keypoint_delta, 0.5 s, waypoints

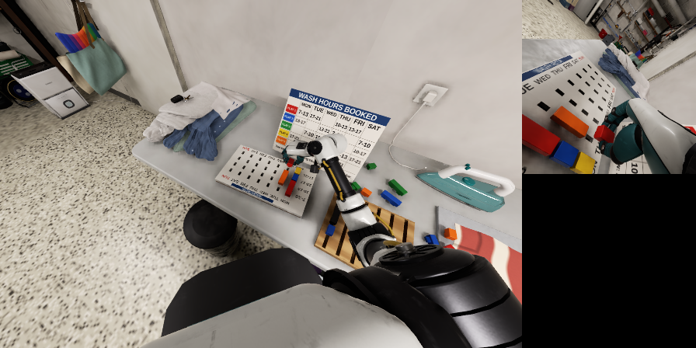R 139 594 495, -5 98 21, -89 -14 44, 19, tips 14 28 124, 24 61 126, 7 63 125, -10 43 56, -22 41 51. Base. Head -17 52. Camera 1419, 1 81 58, 100 -1 0

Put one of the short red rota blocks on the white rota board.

R497512504485498503512502491t502518495i498490497m500493497r500500500l501499501 B500500500 E500499
